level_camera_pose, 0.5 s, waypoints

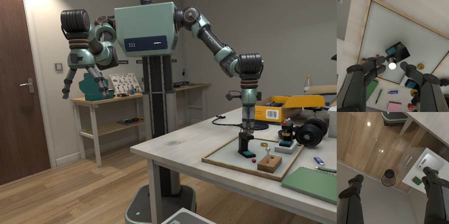R -287 71 768, 0 100 0, 98 0 -18, 126, tips 0 -75 146, 12 74 147, -12 74 147. L 288 235 824, 0 100 1, 35 -1 94, 32, tips 0 25 145, 12 -24 146, -12 -24 147. Base. Camera 1108, -1 19 98, 100 6 0
R428518442500600500598500482126t500500500i500500500m500500500 L572559456500600501535499594032t500500500i500500500m500500500 B500500500

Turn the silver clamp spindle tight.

L571559456500600501433499574032
